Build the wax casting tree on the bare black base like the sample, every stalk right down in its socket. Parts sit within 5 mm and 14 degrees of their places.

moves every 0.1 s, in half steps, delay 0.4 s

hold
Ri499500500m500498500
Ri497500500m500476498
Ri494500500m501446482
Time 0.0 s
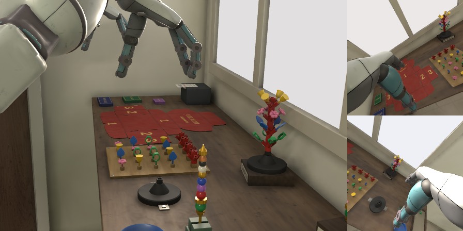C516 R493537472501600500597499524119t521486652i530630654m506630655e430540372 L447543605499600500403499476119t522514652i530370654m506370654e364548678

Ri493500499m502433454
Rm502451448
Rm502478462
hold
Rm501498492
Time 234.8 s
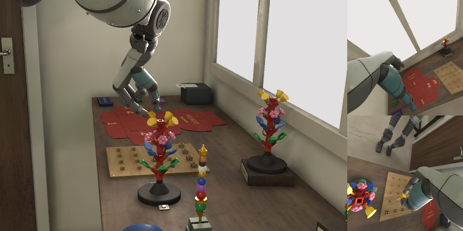C516 R486568513553583517419544538004t521542653i524576655m508555579e441471401 L447482605499600500403499476119t522514652i530370654m506370654e362497668

R495484458493512489500e478480474
R500494472494508494500
R505502482
R503506492498502500500
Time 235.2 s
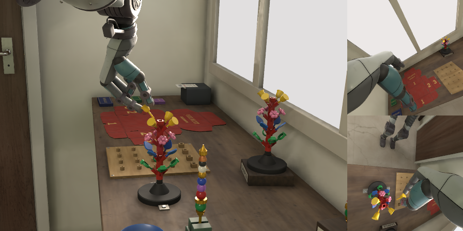C516 R483561498565576504432556546004t521542653i524576655m508556578e432464389 L447482605500600500403499476119t522514652i530370654m506370654e362497668

R502502498
hold
hold
R500500500500500502500
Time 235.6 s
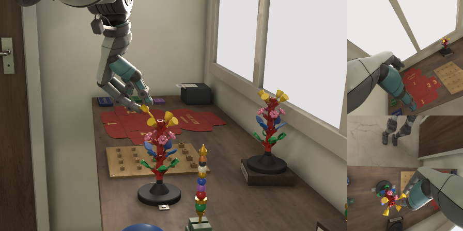C516 R484561494567574500435559548004t521542653i524576655m508556578e430463387 L447482605499600500403499476119t522514652i530370654m506370654e362497668

R502500500500502504500
R502500500501504508500
R502500500501504510500
R504500498499504508500
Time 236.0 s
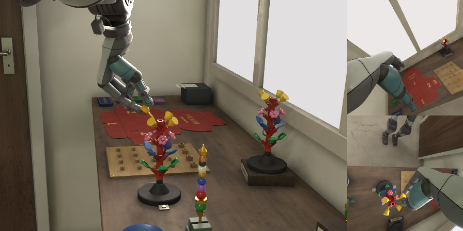C516 R484561494567574499435559547004t521542653i524576655m508556578e431463388 L447482605500600500403499476119t522514652i530370654m506370654e362497668

R504504496500502504500
R504506496
R504508496
R504506498
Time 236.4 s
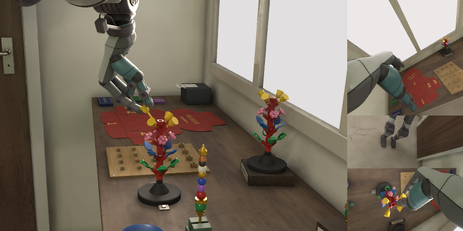C516 R484561493563578498433555549004t521542653i524576655m508556578e431463388 L447482605499600500403499476119t522514652i530370654m506370654e362497668

R504506498
R504504498
R502506498
R502508498
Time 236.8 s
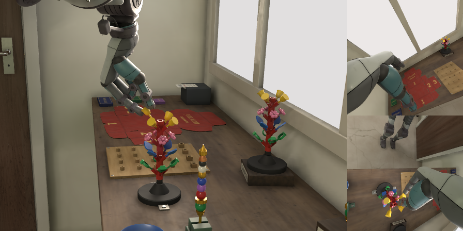C516 R485562493562578498433555550004t521542653i524576655m508556578e431464388 L447482605500600500403499476119t522514652i530370654m506370654e362497668

R504508496
R506508496
hold
hold
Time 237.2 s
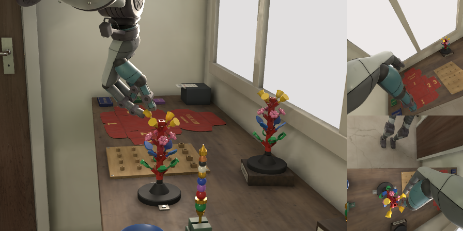C516 R486564492562578498433555550004t521542653i524576655m508556578e432465388 L447482605499600500403499476119t522514652i530370654m506370654e362497668

hold
Rt504510497
Rt502506498i501493498
Rt500501500i500499500
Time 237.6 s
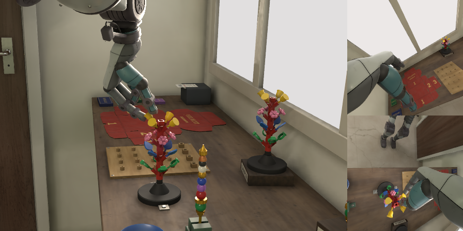C516 R487565492562578498433555550004t521542653i524576655m508556578e432465388 L447482605499600500403499476119t522514652i530370654m506370654e362497668

Rt499500500i500501500
Rt499499500
Ri500501500
Rt500499500i500501500
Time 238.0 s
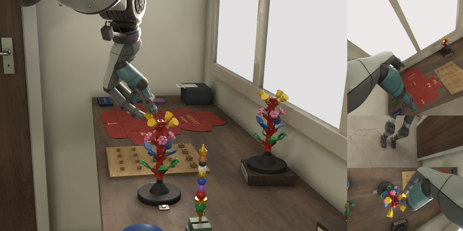C516 R486565492562578498433555550005t522541653i524576655m508556578e432465388 L447482605499600500403499476119t522514652i530370654m506370654e362497668

Rt500496500i499504500
Rt500491500i499508500m500499506
Rt500489500i498510500m500499505
Rt500488500i498511499m500499510
